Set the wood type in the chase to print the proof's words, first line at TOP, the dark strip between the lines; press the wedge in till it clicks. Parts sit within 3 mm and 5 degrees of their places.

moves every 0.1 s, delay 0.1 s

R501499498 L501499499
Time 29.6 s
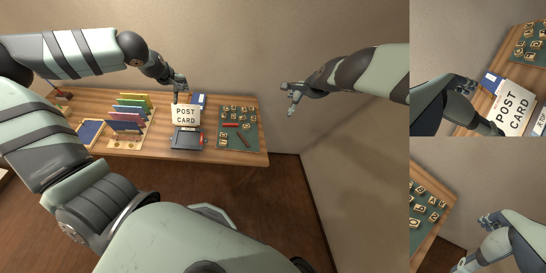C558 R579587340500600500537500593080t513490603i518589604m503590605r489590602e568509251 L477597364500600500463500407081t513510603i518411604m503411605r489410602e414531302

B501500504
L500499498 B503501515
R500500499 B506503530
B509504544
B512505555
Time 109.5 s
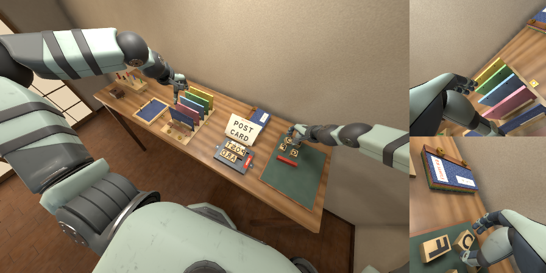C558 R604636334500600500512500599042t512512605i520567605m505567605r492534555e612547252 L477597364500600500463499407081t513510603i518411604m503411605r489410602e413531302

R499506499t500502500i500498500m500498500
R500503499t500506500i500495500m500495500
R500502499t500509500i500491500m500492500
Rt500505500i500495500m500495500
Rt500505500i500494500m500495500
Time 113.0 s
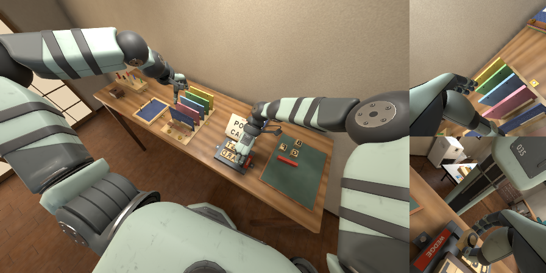C558 R539631308497600492444492418029t512518604i520560606m506561605r492536547e570540280 L477597364500600500463499407081t513510603i518411604m503411605r489410602e414531302

hold
R500499499
hold
R500500499
R502505500498499500500
R502509501497499500500
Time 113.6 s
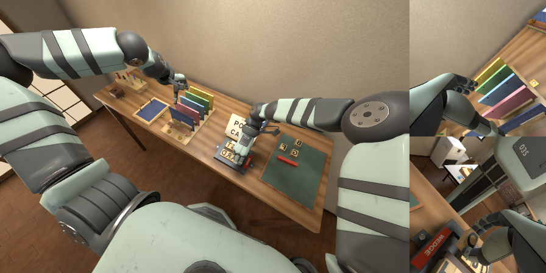C558 R539632308496600493445492417029t512518604i520560606m506561605r492536547e569540281 L477597364500600500463499407081t513510603i518411604m503411605r489410602e414531302

R501510500498499500500i500494499m499494498
R501508499
R502504500
R502501501
R501502500503500498500
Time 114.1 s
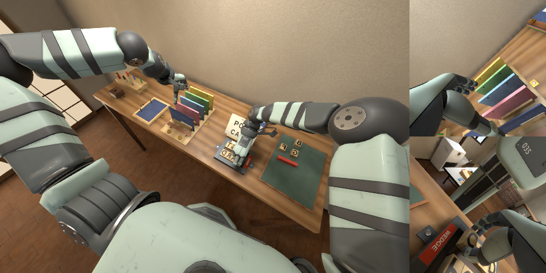C558 R539636309496599490447489416029t512518604i520560606m505561605r492536547e568545283 L477597364500600499463499407081t513510603i518411604m503411605r489410602e414531302

R499503498505500497500
R498503498505500497500
R498502498504500497500
R499501498
R499500498501500500500t501508499i500495499m500496499
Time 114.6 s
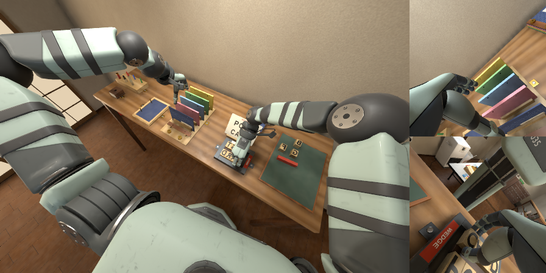C558 R539638309501600496446497416029t512518604i520561606m505561605r492536547e565542282 L477597364500600500463499407081t513510603i518411604m503411605r489410602e414531302

Rt500503500i500498500m500499500
Rt500499500i500501500m500501500
R500499499
Ri500501500m500501500
Rt500499500i500501500m500501500
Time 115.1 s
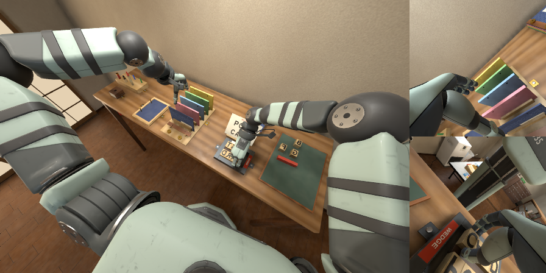C558 R538638309501600497446498416032t512516605i520562606m505562605r492536547e565542282 L477597364500600500463499407081t513510603i518411604m503411605r489410602e414531302

Rt500497500i500503500m500503500
hold
Rt500498500i500503500r500499502
Ri500501500r500499504
Rr500499505
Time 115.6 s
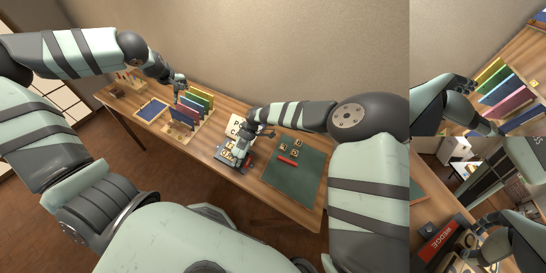C558 R538638309501600497446498416038t512514605i520565606m505565605r492536547e565542282 L477597364500600500463499407081t513510603i518411604m503411605r489410602e414531302

Rr500499505
Rr500499504
Rr500499503
Rr500500502
hold
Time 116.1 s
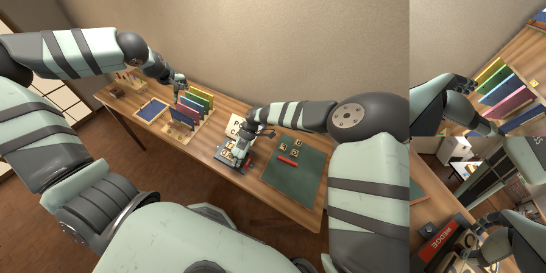C558 R538638309501600497446498416039t512514605i520565606m505565605r492534555e565542282 L477597364500600500463499407081t513510603i518411604m503411605r489410602e414531302

hold
hold
R501499499
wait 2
R501493498
R501487498
R501482499
R500481499
R500487498
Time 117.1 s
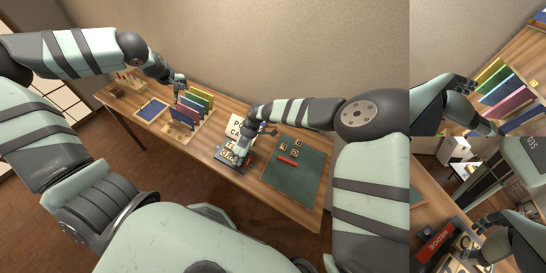C558 R539633309501600497446498416038t512514605i520565606m505565605r492534555e566539281 L477597364500600500463499407081t513510603i518411604m503411605r489410602e414531302

hold
hold
hold
Ri499501500m500499500
Rt500494501i498507501m500492497
Rt500486501i496515501m499479483
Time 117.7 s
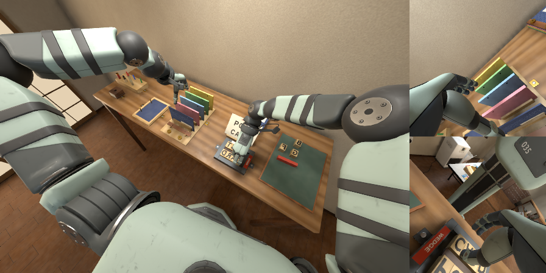C558 R538630309501600497446498416039t512514605i520566606m505564605r492534555e566537279 L477597364500600499463499407081t513510603i518411604m503411605r489410602e414531302

Rt500480499i495520498m500474466
Rt501482498i495516497m500482467
Ri496509497m501492478
Rm501498489
Rm500500494
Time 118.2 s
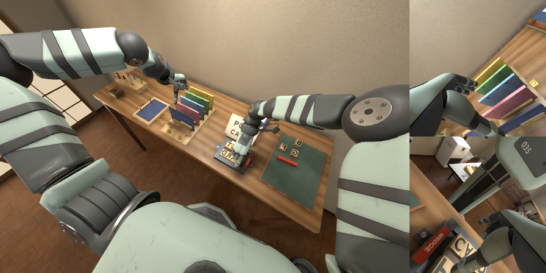C558 R539630309501600497446498416059t513491604i513588604m505537567r492534555e566537279 L477597364500600500463499407081t513510603i518411604m503411605r489410602e414531302

Rt500499500m500500496
R501499499i500498501
R507497499t500503501i500491502
R516493499t500507501i500488501
R529492498501499500500t500510501i500487501
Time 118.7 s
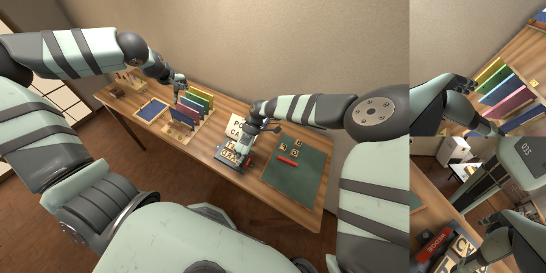C558 R541629309501600497446498416056t513491604i513583605m505536562r492534555e567536279 L477597364500600499463499407081t513510603i518411604m503411605r489410602e414531302

R543495498t500511501i500489500
R551498498501498501500t500511500i500489500
R553500499t500511500i500489500
R553500499501499500500t500510500i500490500
R553500498501498500500t500510500i500495500
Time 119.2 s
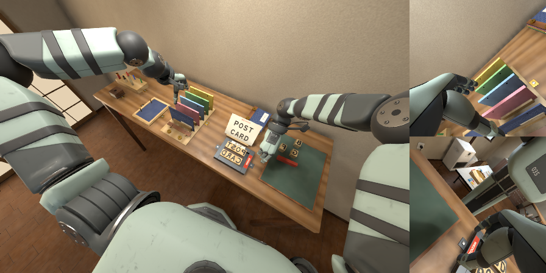C558 R566627309500600499448499414030t513508605i513565606m505536562r492534555e573534276 L477597364500600500463499407081t513510603i518411604m503411605r489410602e414531302

R552500498t500509500i500495500
R550501498500498500500t500505500i500499500
R540504498t500502499i500493499
R527508499501499500500i500499500
R515508499t500501500i500499500
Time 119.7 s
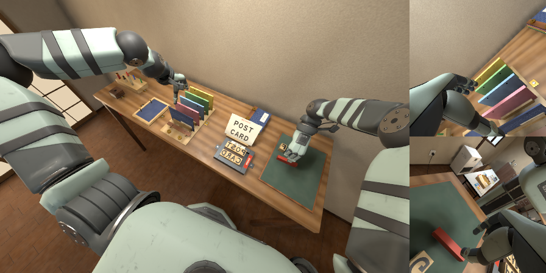C558 R591629308499600499451499413017t513517604i513558605m505536562r492534555e580539276 L477597364500600500463499407081t513510603i518411604m503411605r489410602e413531302

Rt500505499i500497499
Rt499501500i499501500
Ri499500500
Rt500503500i500497500
Rt500501500i500501500
R500502499
